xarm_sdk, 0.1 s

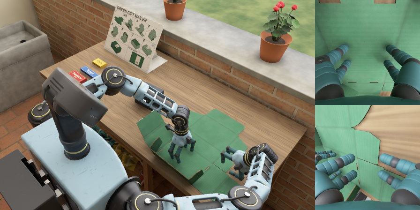R 573 -209 31, -1 56 -83, -1 -83 -56, 40, tips 19 -28 113, 19 28 112, -19 28 112, -19 -28 112. L 494 -23 19, 0 -11 -99, 100 -1 0, 72, tips 18 44 131, 19 -45 131, -19 -44 131, -19 44 131. Base. Camera -128 -483 1045, 52 51 -69, 70 -71 0
right.set_servo_cartesian([573.4, -208.8, 31.4, -146.1, 0.6, 0.0])
right.set_gripper_position(306)
right.move_thumb(18.6, -28.4, 112.7)
right.move_index(18.6, 28.0, 112.2)
right.move_middle(-18.6, 28.0, 112.4)
right.move_ring(-18.6, -28.2, 112.5)
left.set_servo_cartesian([494.5, -22.8, 19.0, -179.9, 6.6, 89.6])
left.set_gripper_position(550)
left.move_thumb(18.5, 43.6, 130.7)
left.move_index(18.6, -44.9, 131.1)
left.move_middle(-18.6, -44.3, 131.1)
left.move_ring(-18.6, 44.4, 131.2)
base.move(0.0, 0.0, 0.0)

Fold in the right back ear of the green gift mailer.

right.set_servo_cartesian([583.9, -202.0, 12.5, -146.6, 0.1, -0.3])
right.set_gripper_position(305)
right.move_thumb(18.6, -28.6, 112.7)
right.move_index(18.6, 27.8, 112.6)
right.move_middle(-18.6, 27.8, 112.4)
right.move_ring(-18.6, -28.2, 113.1)
left.set_servo_cartesian([493.1, -22.0, 3.0, -180.1, 7.7, 89.5])
left.set_gripper_position(437)
left.move_thumb(18.7, 40.4, 132.1)
left.move_index(18.6, -40.9, 132.1)
left.move_middle(-18.6, -43.5, 130.5)
left.move_ring(-18.6, 43.6, 130.6)
